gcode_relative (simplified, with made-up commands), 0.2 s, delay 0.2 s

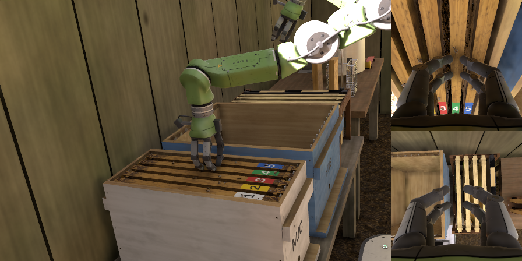R 548 -275 1045, 50 0 -87, -1 -100 0, 25, tips 18 -21 147, 18 21 147, -18 21 147, -18 -21 147. L 569 394 806, 0 0 -100, 0 -100 0, 11, tips 18 12 144, 18 -15 145, -18 -15 145, -18 15 145. Base. Camera 73 1298 1276, 47 -82 -33, -88 -46 -13

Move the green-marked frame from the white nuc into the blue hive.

T1 G91 G1 X-0.7 Y-0.1 Z0.4 A0.0 B0.0 C0.0 S25.1
T2 G91 G1 X-0.4 Y0.1 Z8.4 A0.0 B0.0 C0.0 S0.0
